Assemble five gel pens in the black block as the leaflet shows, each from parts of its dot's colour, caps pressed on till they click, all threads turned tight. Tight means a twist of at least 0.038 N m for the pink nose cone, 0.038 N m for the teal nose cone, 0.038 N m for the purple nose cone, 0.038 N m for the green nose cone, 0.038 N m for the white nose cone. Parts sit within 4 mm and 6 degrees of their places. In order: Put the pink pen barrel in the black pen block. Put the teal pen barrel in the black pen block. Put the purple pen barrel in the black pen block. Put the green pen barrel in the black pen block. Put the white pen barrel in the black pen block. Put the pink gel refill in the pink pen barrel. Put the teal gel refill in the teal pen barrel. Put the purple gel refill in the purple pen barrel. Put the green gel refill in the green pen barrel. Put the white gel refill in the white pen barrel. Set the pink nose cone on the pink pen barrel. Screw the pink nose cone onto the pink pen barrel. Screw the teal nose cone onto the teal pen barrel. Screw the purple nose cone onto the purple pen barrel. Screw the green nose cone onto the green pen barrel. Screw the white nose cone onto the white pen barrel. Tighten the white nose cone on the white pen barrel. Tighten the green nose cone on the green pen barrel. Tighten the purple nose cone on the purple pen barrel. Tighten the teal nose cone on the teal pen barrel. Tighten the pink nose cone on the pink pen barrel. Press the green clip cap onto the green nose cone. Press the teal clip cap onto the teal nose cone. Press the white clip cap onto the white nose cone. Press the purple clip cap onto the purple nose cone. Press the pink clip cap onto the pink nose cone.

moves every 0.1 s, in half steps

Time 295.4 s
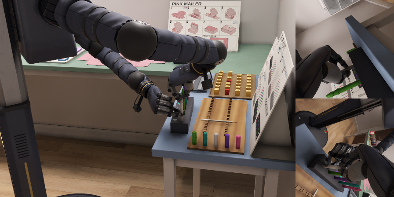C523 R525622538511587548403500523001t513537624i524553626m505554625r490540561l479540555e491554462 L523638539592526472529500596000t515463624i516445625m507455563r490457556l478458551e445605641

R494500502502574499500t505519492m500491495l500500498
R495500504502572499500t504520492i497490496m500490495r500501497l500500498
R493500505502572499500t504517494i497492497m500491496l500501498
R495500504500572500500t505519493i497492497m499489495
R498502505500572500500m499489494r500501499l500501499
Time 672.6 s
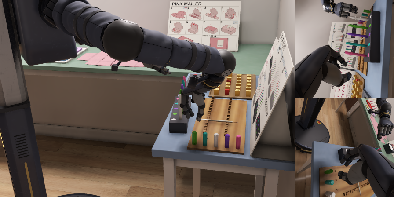C523 R532630512506600506433500574020t515529624i524564625m506564625r490540566l478539559e486553459 L515622601576564504464537586009t515470624i516436625m506456574r490459566l478461559e420600683

R502538482486468509500
R501524497488476508500
R501510502493488505500
hold
hold
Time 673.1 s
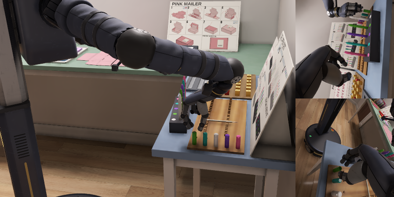C523 R533636510500600499421500561020t515529624i524564625m506564625r490540566l478539559e491559463 L515623602576564504465537586009t515470624i516436625m506456574r490459566l478461559e420599683

R498510501501500497500
R498522501
R498528501e506504506
R501526502
R501518502
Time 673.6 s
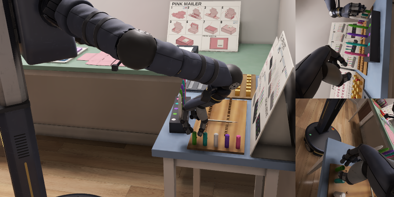C523 R533641510501600500421501561020t515529624i524564625m506564625r490540566l478539559e492560465 L515622602576564504465537586009t515470624i516436625m506456574r490459566l478461559e420599683

R498512501
hold
hold
R500500500t500504500i500497500m500496500
Rt500505500m500495500
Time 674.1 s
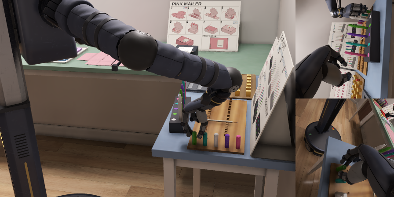C523 R532643510501600500421501561016t515531624i524563625m506563625r490540566l478539559e493561465 L515622602576564504465537586009t515470624i516436625m506456574r490459566l478461559e420599683

Ri500497500m500495500
Rt500505500i500496500m500495500
Rt500504500m500495500
Rt500504500i500496500m500495500
Rt500499500i500496501m500500499
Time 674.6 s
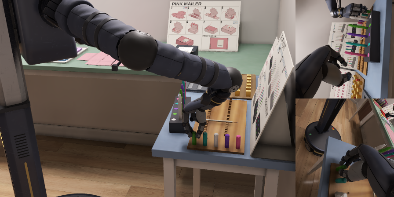C523 R532643510501600500421501561007t515535625i524558625m506557626r490540566l478539559e493561465 L515622602577564504465537586009t515470624i516436625m506456574r490459566l478461559e420599683

Ri500496500
Ri500495500m500501499
Rt501505499i499498499m500498500
Rt501511497i499498499m500496499r500500498l501500499
Rt501509498i499499499r500500497l501500497
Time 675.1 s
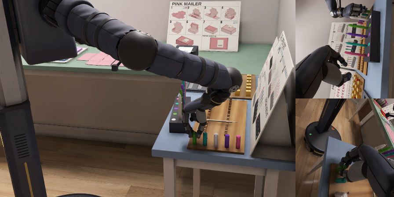C523 R532643510501600500421501561005t515536624i524556626m506557625r490540565l479539559e493561465 L515622602576564504465537586009t515470624i516436625m506456574r490459566l478461559e420599683

Ri499497499
Rt501507498i499496498r500500497
Rt501508497i499495498m500496498r500500497l500500498
Rl500500498
Rr500500497l500501498
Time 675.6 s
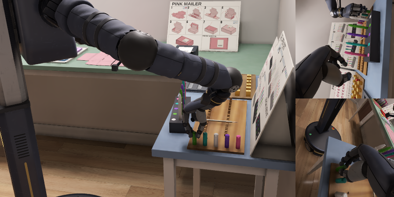C523 R532643510501600500421501561005t515536624i524556625m506557625r490540561l479540555e493561465 L515622602576564504465537586009t515470624i516436625m506456574r490459566l478461559e420599683

R500498500l501501498
R500484500500498500500
R499468504i499496499r500501498l500501498
R496448518500496500500
R493430534
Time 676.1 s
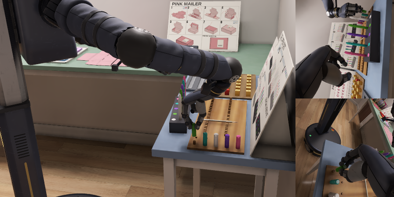C523 R532634513501600500420501560005t515536624i524556626m506557625r490541558l479541552e492559464 L515622602576564504465537586009t515470624i516436625m506456574r490459566l478461559e420599683

R491422552500496500500t500508498r499501499
R488424563m500495498
R487428572501496502500m500496498r500501499l500501499
R487432579501496502500t501509497i499495498m499495498r500501499
R485440586500496500500i499496498
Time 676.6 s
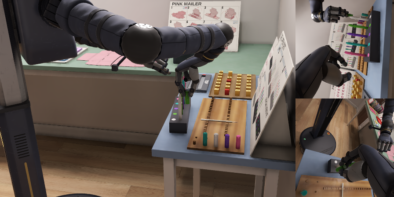C523 R528614532501600500418501557004t515536624i524556625m506556625r490542557l478542551e495557466 L515622602576564504465537586009t515470624i516436625m506456574r490459566l478461559e420599683

R485450586500496500500e535504534
R486464577e533502533
R489478565500498500500t500508498m500496498r500501500
R490494546501496502500
R495504527
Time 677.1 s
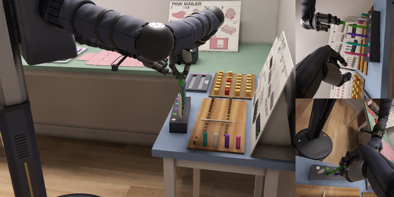C523 R525607549500600500416500554004t515536624i524556625m506556625r490543556l478542551e503559475 L515622602576564504465537586009t515470624i516436625m506456574r490459566l478461559e420599683

R498506511502498499500
hold
hold
R500500500499500498500t501510497i499495499m500495498l500499500
R502504499498500494500t501513496i499494498m500494497
